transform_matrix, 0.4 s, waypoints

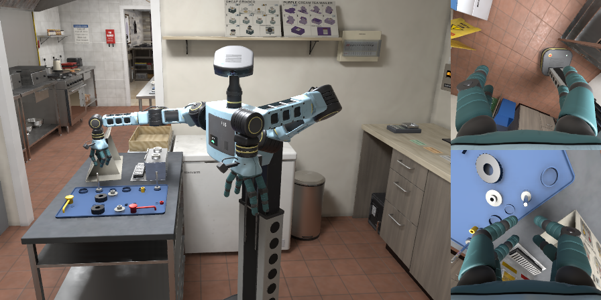R 444 -630 151, -2 1 -100, 42 -91 -1, 24, tips 19 -20 131, 19 20 131, -19 20 131, -19 -20 131. L 346 478 367, 0 0 -100, 0 -100 0, 112, tips 19 66 131, 19 -66 131, -19 -66 131, -19 66 131. Base. Camera 916 1228 820, -53 -79 -31, -83 55 1
right matrix: 0.907 0.420 -0.018 0.444 0.420 -0.907 0.006 -0.630 -0.014 -0.013 -1.000 0.151; gripper: 0.024; thumb: 0.019 -0.020 0.131; index: 0.019 0.020 0.131; middle: -0.019 0.020 0.131; ring: -0.019 -0.020 0.131
left matrix: 1.000 0.000 -0.002 0.346 0.000 -1.000 0.000 0.478 -0.002 0.000 -1.000 0.367; gripper: 0.112; thumb: 0.019 0.066 0.131; index: 0.019 -0.066 0.131; middle: -0.019 -0.066 0.131; ring: -0.019 0.066 0.131
base: 0.000 0.000 0.000

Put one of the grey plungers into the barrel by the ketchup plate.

right matrix: 0.922 0.388 0.009 0.456 0.388 -0.922 0.001 -0.623 0.009 0.002 -1.000 0.098; thumb: 0.019 -0.020 0.132
left matrix: 1.000 0.000 -0.001 0.345 0.000 -1.000 -0.001 0.478 -0.001 0.001 -1.000 0.367
